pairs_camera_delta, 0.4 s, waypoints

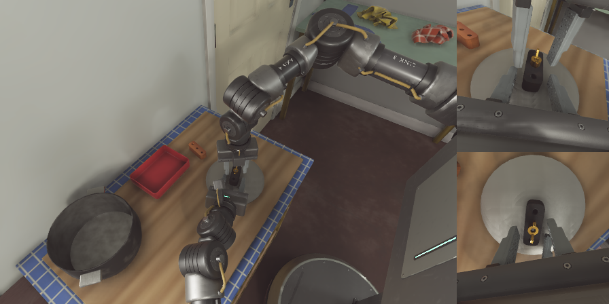R 23 54 772, -1 63 78, 99 -8 8, 44. L 16 88 771, 22 -50 84, 97 19 -13, 48. Base. Camera 706, 2 -62 -78

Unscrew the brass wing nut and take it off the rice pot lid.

R: position x=+0 y=+1 z=+0 rotation rx=+0.1 ry=-1.9 rz=-2.3 grip=-44 | L: position x=+0 y=+0 z=+2 grip=-48 | base forward=+0 left=+0 turn_left=+0.0
